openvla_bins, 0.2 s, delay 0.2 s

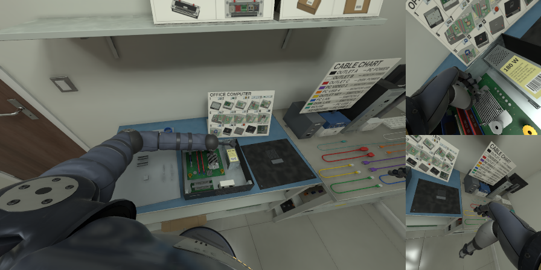R 513 147 338, 0 65 76, 37 -71 60, 96, tips 15 -12 123, 21 106 124, 4 106 125, -13 107 122, -28 104 102. L 51 96 790, -1 71 71, -5 71 -71, 9, tips 17 -35 124, 24 -59 124, 6 -59 125, -10 -41 62, -21 -40 56. Base. Camera 727, 0 -65 -76

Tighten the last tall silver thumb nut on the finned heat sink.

128 128 128 128 128 128 255 128 128 128 128 128 128 128 128 128 128 128 128 128 128 128 128 128 128 119 168 184 0 127 132 130 128 126 129 128 126 129 128 128 127 128 128 127 128 128 128
